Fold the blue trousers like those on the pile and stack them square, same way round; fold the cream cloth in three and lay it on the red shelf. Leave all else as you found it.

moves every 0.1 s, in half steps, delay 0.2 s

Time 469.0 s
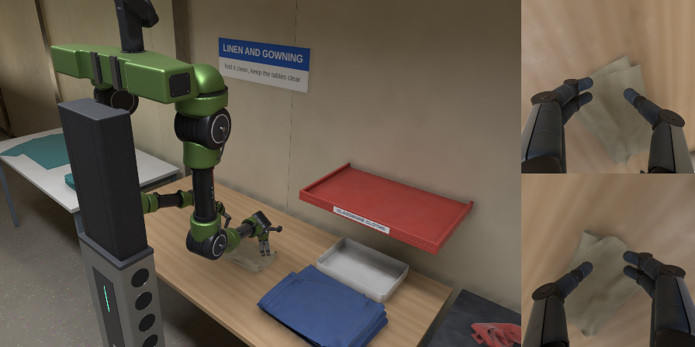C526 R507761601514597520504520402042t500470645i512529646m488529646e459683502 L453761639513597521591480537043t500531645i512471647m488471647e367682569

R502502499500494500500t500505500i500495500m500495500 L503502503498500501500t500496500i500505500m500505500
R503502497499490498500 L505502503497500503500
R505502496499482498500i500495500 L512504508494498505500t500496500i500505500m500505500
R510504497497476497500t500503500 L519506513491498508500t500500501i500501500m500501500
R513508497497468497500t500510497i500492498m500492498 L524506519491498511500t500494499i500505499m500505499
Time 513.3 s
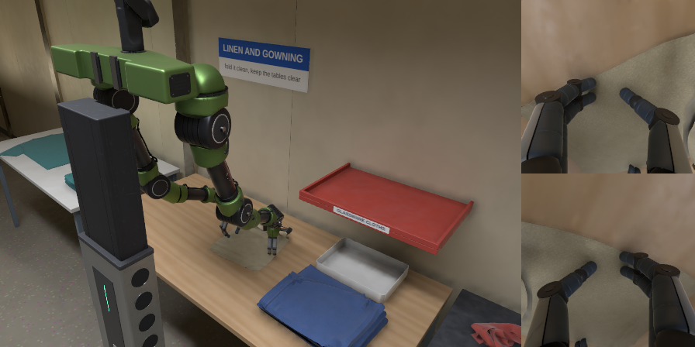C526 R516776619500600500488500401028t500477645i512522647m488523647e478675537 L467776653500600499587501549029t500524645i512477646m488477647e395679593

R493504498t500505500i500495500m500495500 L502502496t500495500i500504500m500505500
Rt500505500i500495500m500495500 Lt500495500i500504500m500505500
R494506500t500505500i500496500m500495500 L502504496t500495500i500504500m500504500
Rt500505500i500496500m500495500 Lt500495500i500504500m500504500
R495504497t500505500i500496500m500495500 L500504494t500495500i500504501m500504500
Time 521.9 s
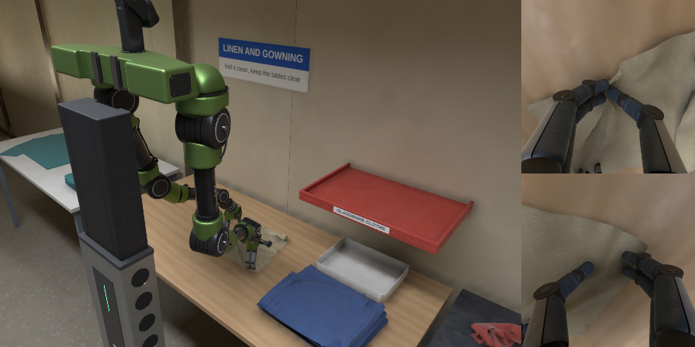C526 R492776594500600500482500402038t500471645i512527646m488527646e460683504 L468776652500600500587500549000t500507645i512493646m488491646e395679593

R494504490i500503501
Rm500504501
hold
Rm500504501
hold
Ri500503501m500505501
R496500495t500498500i500506501m500507501
R498492494m500507501
R499482496m500507501
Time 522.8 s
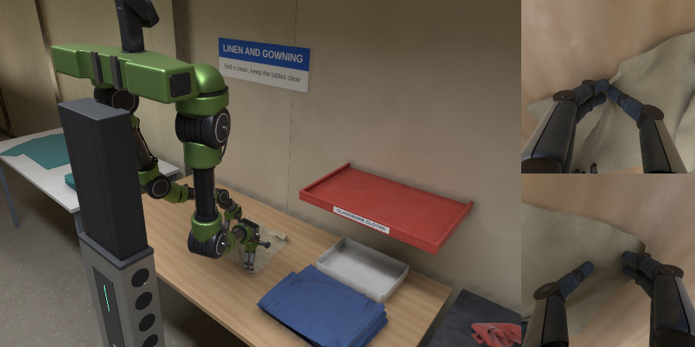C526 R491776593500600500482500402039t500471645i512527647m488528647e459683503 L468776652500600500587500549000t500507645i512493646m488491646e395679593

R503470500500502500500i500502500m500504500
R508464509i500498499m500498499
R517466520499504498500m500496499
R526470530
R531476537500504500500m500497500
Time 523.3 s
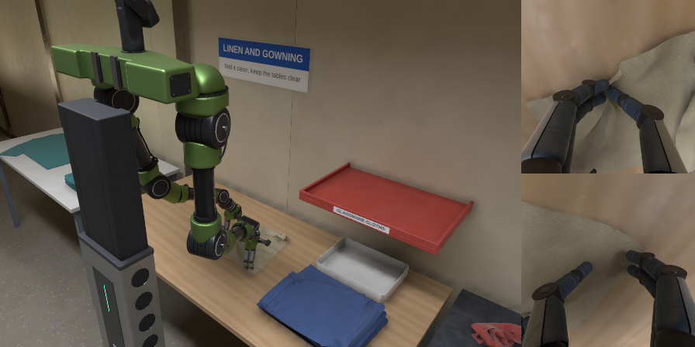C526 R492771593500600500481500402046t500469645i512532647m488533647e459683502 L468776652500600500587500549000t500507645i512493646m488491646e395679593

R535482538i500499500
R535486538500502500500m500499500
R535490538500502500500
R535494541502504499500
R535498541
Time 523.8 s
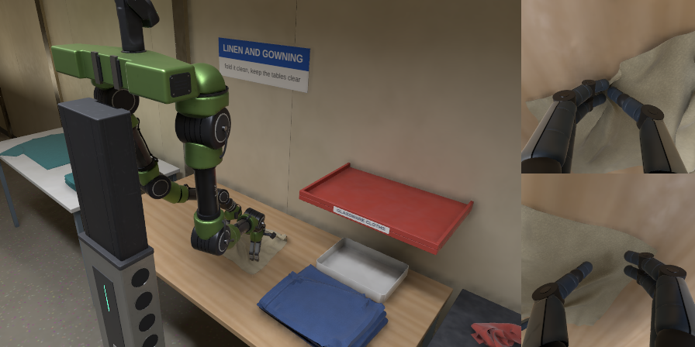C526 R499767600500600500479500402043t500469645i512530647m488530647e462683510 L468776652500600500587500549000t500507645i512493646m488491646e395679593

R535502541
R535504538500502500500
R533508535
R527508529
R521508524
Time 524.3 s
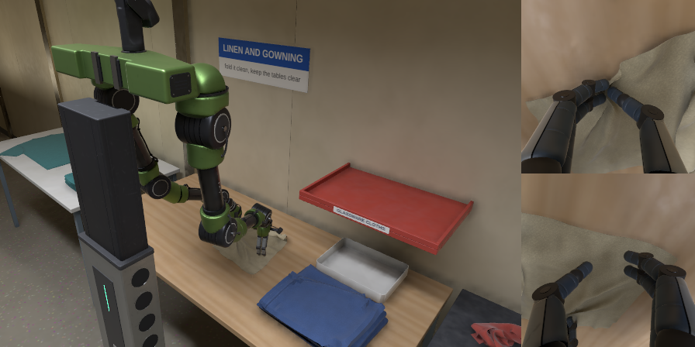C526 R506767609500600500477500403043t500469645i512530647m488530647e467681520 L468776652500600500587500549000t500507645i512493646m488491646e395679593

R513506515
hold
R501502502
hold
hold
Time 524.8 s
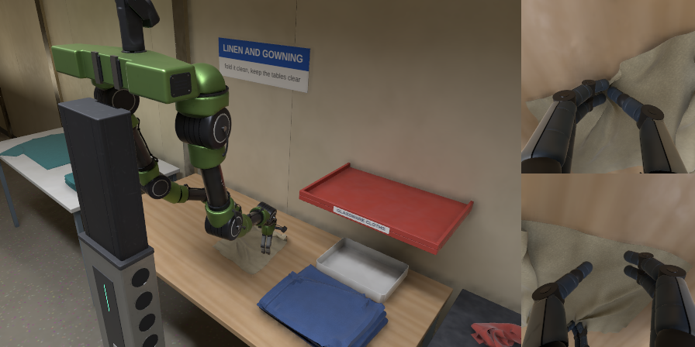C526 R510769613500600500477500403043t500469645i512530647m488530647e470680524 L468776652500600500587500549000t500507645i512493646m488491646e395679593

hold
R500502500
R500504500
R501508502499502498500
R500512503
R501514504497502500500
R501516504
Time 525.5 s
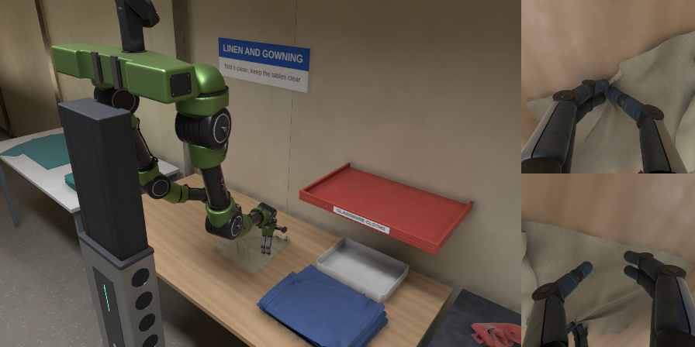C526 R510770613500600500476500403043t500469645i512530647m488530647e470680526 L468776652500600500587500549000t500507645i512493646m488491646e395679593

R501516504
R501516504498500501500
R501512504
R501510502
hold
